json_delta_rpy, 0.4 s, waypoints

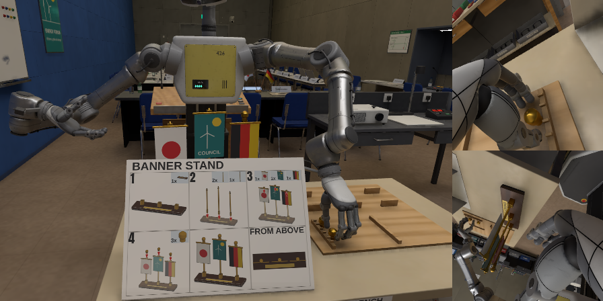R 407 -427 293, 23 91 33, -10 36 -93, 104, tips 9 -10 133, 25 112 135, 7 113 135, -11 113 131. L 774 271 38, 0 0 -100, -98 -21 0, 42, tips 14 -21 134, 25 -79 135, 6 -80 135, -11 -80 131. Base. Camera 1476 -156 509, -94 16 -31, 16 99 2

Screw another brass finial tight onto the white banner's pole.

{"right": {"position": {"x": -0.1, "y": -0.5, "z": -0.2}, "rotation": {"roll": 0.0, "pitch": -0.3, "yaw": -0.2}}, "left": {"position": {"x": -0.2, "y": 0.0, "z": -5.9}, "rotation": {"roll": 0.1, "pitch": -0.1, "yaw": 0.0}, "thumb": {"thumb_x": 0.1, "thumb_y": 0.2, "thumb_z": 0.0}, "index": {"index_x": 0.0, "index_y": 0.9, "index_z": 0.0}, "ring": {"ring_x": 0.0, "ring_y": -0.1, "ring_z": 0.0}}, "base": {"forward": 0.0, "left": -0.7, "turn_left": 0.0}}
